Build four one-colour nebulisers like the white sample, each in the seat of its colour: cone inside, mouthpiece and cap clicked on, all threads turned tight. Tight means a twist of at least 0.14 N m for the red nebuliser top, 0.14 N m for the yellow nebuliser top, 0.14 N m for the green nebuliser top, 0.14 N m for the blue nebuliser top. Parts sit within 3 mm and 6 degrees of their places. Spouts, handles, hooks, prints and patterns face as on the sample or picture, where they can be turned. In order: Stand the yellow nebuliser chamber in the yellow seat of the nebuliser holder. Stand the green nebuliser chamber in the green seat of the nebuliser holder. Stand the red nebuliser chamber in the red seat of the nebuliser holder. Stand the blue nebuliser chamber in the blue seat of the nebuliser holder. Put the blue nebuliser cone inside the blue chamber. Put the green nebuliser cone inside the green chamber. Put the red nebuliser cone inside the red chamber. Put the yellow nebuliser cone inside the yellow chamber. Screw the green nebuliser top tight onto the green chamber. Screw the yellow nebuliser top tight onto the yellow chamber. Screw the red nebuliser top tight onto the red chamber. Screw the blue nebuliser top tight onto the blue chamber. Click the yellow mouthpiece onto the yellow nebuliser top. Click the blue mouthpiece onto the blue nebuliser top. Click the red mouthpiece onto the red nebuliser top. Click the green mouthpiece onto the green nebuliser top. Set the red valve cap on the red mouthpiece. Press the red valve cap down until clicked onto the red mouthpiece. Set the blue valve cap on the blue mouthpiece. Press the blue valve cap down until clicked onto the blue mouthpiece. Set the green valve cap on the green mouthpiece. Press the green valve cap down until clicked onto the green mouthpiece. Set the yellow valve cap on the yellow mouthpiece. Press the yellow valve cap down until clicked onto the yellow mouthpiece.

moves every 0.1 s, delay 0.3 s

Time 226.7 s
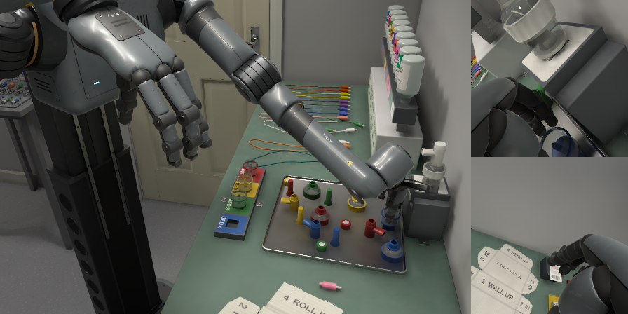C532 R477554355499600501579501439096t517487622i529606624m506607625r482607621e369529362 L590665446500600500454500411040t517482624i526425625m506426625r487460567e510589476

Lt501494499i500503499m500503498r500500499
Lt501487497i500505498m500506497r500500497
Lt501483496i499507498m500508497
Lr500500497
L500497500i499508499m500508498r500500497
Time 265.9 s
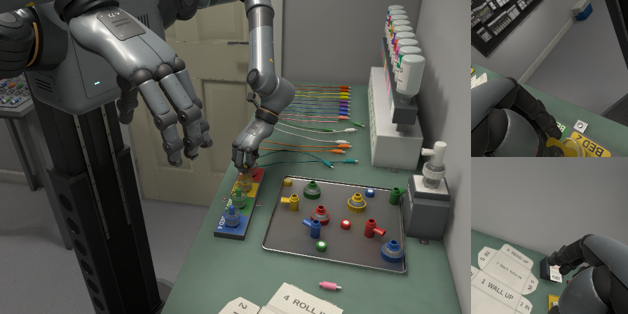C532 R477554355499600501579501439096t517487622i529606623m506607625r482607621e369529362 L502656487494600499567504574005t516466623i524443625m506445624r486458557e510553570

L500502500
L500505500
L500506500
L500506500
L500505500
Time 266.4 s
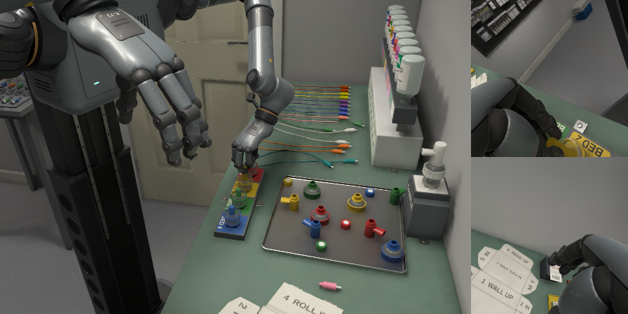C532 R477554355499600501579501439096t517487622i529606624m506607625r482607621e369529362 L502656487494600499567504574005t516466623i524443625m506445624r486458557e510553570

L500505500
L500506500
L500506500
L500504500
Li499509497m500503499
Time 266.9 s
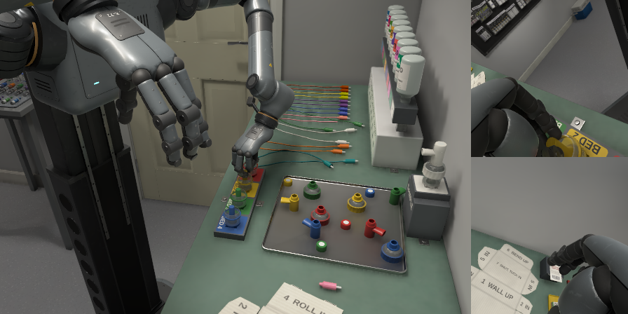C532 R477554355499600501579501439096t517487622i529606624m506607625r482607621e369529362 L502660487494600499567504574005t516466623i524443625m506445624r486458557e510557570

hold
hold
Lt501494499i500504499m500501500
L500499500t500499500i500500499m500500499
Lt500501500i500499500m500499500
L500499500t500501500i500498500m500498500
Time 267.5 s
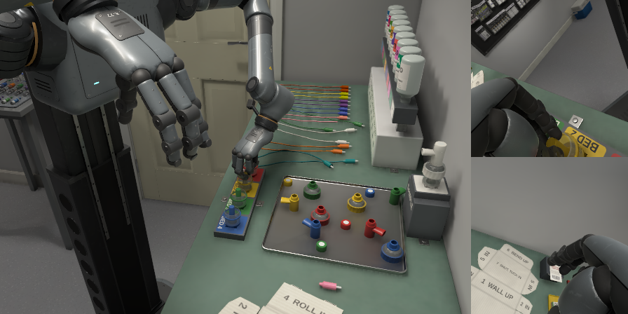C532 R477554355499600501579501439096t517487622i529606624m506607625r482607621e369529362 L502661486494600499567504574005t516466623i524443625m506446624r486458557e510558570

L500498500t500502500i500498500m500498500
L501496500500499500500t500503500i500497500m500497500
L506491500500493500500t500509500i501490500m500488500r500501504
L514487499500484499500t501514500i501486500m500484500r500501505
L527491497500476499500t501517500i502483499m500481500r500501505
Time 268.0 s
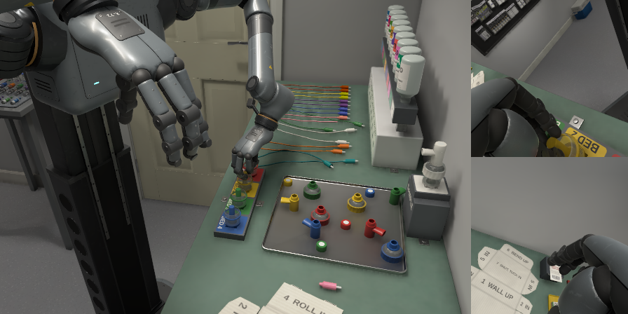C532 R477554355499600501579501439096t517487622i529606623m506607625r482607621e369529362 L502660486494600499567504574010t516468623i525440625m506443624r486458557e510557570

L539497495501471499500t500517500i502484499m500483500r500501505
L545502494501469498500t500510500i501489500m500488500r500501505
L545504494501469498500
L544505494500469498500
L543506494500469498500e487528510
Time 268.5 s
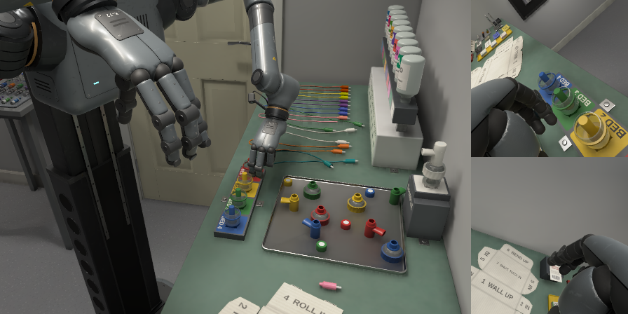C532 R476554355500600501579501439096t517487622i529606624m506607625r482607621e369529362 L516656485496600499533503594052t517488624i527420624m506420624r487459564e509549571

L542507493500469498500
L543509496501469498500
L536510497501474498500
L525510498501481498500
L513506499501490499500
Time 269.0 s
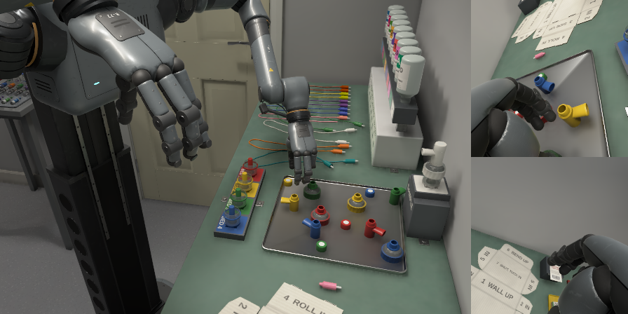C532 R476554355499600501579501439096t517487622i529606623m506607625r482607621e369529362 L542660483499600499470501595058t517491624i527416625m506416624r487460566e502565575

hold
hold
L499500500500500499500
hold
hold
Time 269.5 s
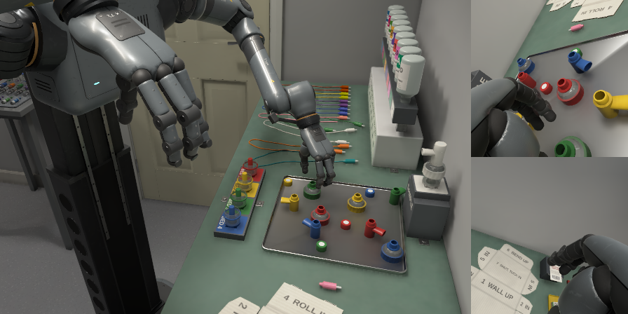C532 R477554355499600501579501439096t517487622i529606624m506607625r482607621e369529362 L549663482500600500454500589058t517491624i527416625m506416624r487460566e498576574

L500512501
L499523501
L499524500
L500519500
L500514500
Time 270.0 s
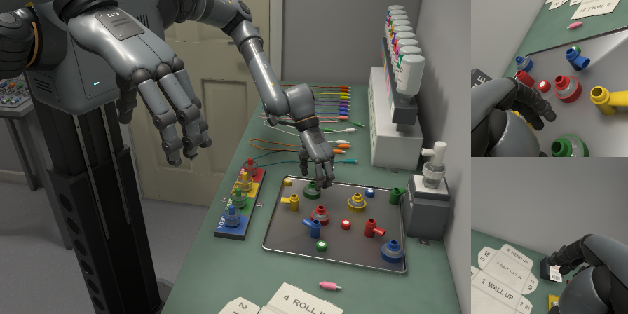C532 R477554355499600501579501439096t517487622i529606623m506607625r482607621e369529362 L549666483500600500453500589058t517491624i527416625m506416624r487460566e497577574

L500509500
L500504500
hold
hold
Lt500495500i500502500m500502500
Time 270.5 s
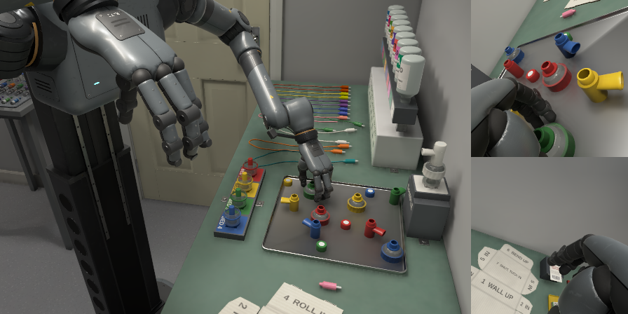C532 R477554355499600501579501439096t517487622i529606623m506607625r482607621e369529362 L549674483500600500454501589058t517491624i527416625m506416624r487460566e495584571

Lt500493500i500505500m500505500
hold
Lt500495500i500505500m500505500
Lt500496500i500505500m500505500
Li499505500
Lt500501500i499506500m500499500
Lt500497500i500502500m500501500
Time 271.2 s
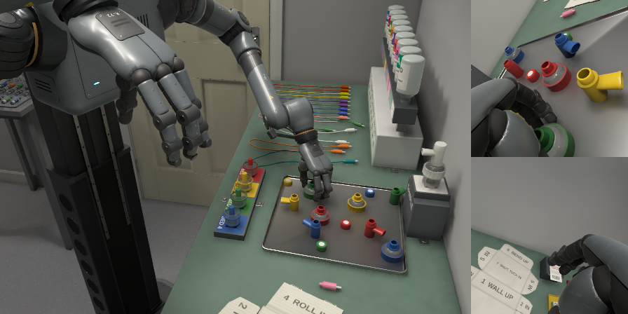C532 R477554355499600501579501439096t517487622i529606624m506607625r482607621e369529362 L549674483501600500453501589047t517484624i526421625m506421624r487460566e495584571

Lt501487498i500505499m500505499r500500498
Lt502477495i499509498m500510498r500500497
Lt502476494i499511497m500511497
L500497500t502476494i499513497m500513497r500500497
L500493500t502477495r500500497
